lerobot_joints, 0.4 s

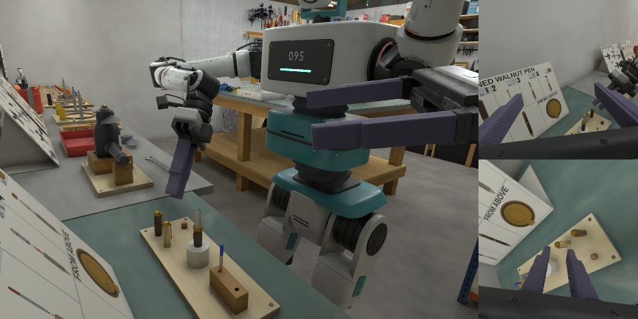R joints 79 36 -91 123 48 -67 -40, 464 -14 119, 48 36 -80, -56 -58 -60, 30. L joints 148 14 129 125 85 99 -150, 419 301 329, 67 -72 -18, -71 -69 14, 128. Torso joints 380. Base. Camera 702 522 385, -57 -76 -32, -80 59 4
{"right_j1.pos": 79.3, "right_j2.pos": 35.7, "right_j3.pos": -90.9, "right_j4.pos": 123.4, "right_j5.pos": 48.3, "right_j6.pos": -66.7, "right_j7.pos": -39.7, "right_grip.pos": 23, "left_j1.pos": 147.8, "left_j2.pos": 13.8, "left_j3.pos": 128.5, "left_j4.pos": 125.4, "left_j5.pos": 85.4, "left_j6.pos": 99.3, "left_j7.pos": -150.0, "left_grip.pos": 100, "t1.pos": 380.1, "forward.pos": 0.0, "left.pos": 0.0, "turn_left.pos": 0.0}

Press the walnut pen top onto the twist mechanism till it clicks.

{"right_j1.pos": 83.1, "right_j2.pos": 41.1, "right_j3.pos": -109.3, "right_j4.pos": 129.3, "right_j5.pos": 22.6, "right_j6.pos": -58.9, "right_j7.pos": -73.0, "right_grip.pos": 23, "left_j1.pos": 147.9, "left_j2.pos": 13.6, "left_j3.pos": 128.5, "left_j4.pos": 125.5, "left_j5.pos": 85.5, "left_j6.pos": 99.3, "left_j7.pos": -149.9, "left_grip.pos": 100, "t1.pos": 379.6, "forward.pos": -0.2, "left.pos": 0.0, "turn_left.pos": 0.0}
